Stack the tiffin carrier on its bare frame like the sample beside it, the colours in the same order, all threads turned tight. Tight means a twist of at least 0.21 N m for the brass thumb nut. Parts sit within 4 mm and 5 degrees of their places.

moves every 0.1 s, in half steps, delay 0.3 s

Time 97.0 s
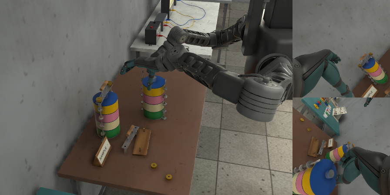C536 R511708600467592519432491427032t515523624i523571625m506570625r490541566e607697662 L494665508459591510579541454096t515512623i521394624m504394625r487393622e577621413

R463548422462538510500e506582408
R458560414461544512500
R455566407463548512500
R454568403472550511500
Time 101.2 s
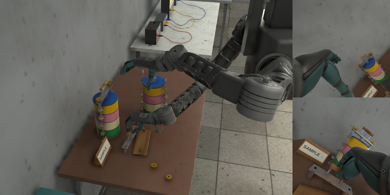C536 R482761542457589516416454529012t515532624i524559625m506559625r490541566e585717595 L494665508459591510579541454096t515512623i521394624m504394625r487393622e577621413

Rr500500497
hold
Rr500500497
hold
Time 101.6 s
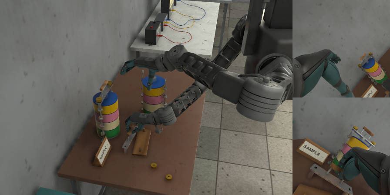C536 R482761542457589516416454529011t515533624i523559625m505558625r490541562e585717595 L494665508459591510579541454096t515512623i521394624m504394625r487393622e577621413

R500494500
R500486500r500501498
R500468500
R500450502
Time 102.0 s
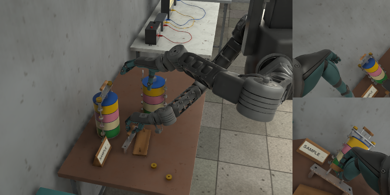C536 R482761542457589516416455529011t515533624i523559625m505558625r490541559e585717595 L494665508459591510579541454096t515512623i521394624m504394625r487393622e577621413

R503428507500496500500r500501498e495498528
R507410517500490500500e496498548
R514400535500478498500
R523398555500466498500
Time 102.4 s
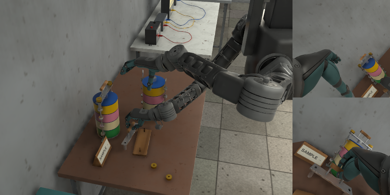C536 R482754542457589516416455529011t515533624i523559625m505558625r490542557e585717596 L494665508459591510579541454096t515512623i521394624m504394625r487393622e577621413

R530402570500456498500
R535404577500454498500e516472639
R535404577498452498500
R534402575498450498500
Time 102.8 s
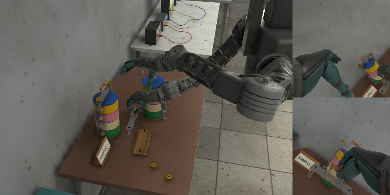C536 R486733550456590507411456512011t515533624i523559625m505558625r490543555e586717611 L494665508459591510579541454096t515512623i521394624m504394625r487393622e577621412

R534404575499450496500
R533404577501452496500
R531406577499452496500
R530410572499454496500
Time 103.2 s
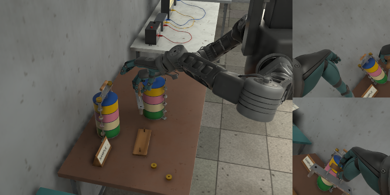C536 R495711568459591490412458477011t515533624i523559625m505558625r490543555e591704646 L494665508459591510579541454096t515512623i521394624m504394625r487393622e577621412

R530416572498456498500
R529428576496458499500e550422563
R531444580496460501500e557444548
R533468581495462503500e561458537
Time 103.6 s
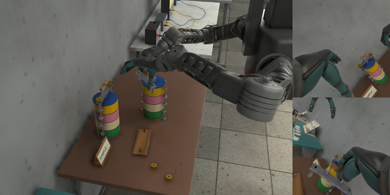C536 R502692582467592478424460448011t515533624i523559625m505558625r490543555e598683667 L494665508459591510579541454096t515512623i521394624m504394625r487393622e577621412

R530488574495468503500e560466531
R520506560495478503500
R513518543495486503500
R506524521498492502500
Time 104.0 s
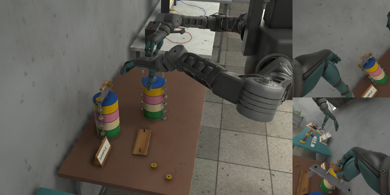C536 R509685596472591468440458432011t515533624i523559625m505558625r490543555e607675674 L494665508459591510579541454096t515512623i521394624m504394625r487393622e577621412

R503520509t501522492i499490497m500490496r500501500
R500510502
hold
hold
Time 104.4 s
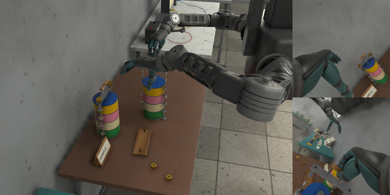C536 R512689603473589464448455428011t515533624i523559625m505558625r490543555e615673677 L494665508459591510579541454096t515512623i521394624m504394625r487393622e577621412

hold
R498500500
R498504500502500500500
R500506500
R500508500
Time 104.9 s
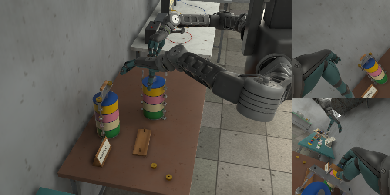C536 R512689603473589464448455428011t515533624i524558625m506558626r490544555e615673677 L494665508459591510579541454096t515512623i521394624m504394625r487393622e577621413

R500510500
R500512500
R500510500
R500510500
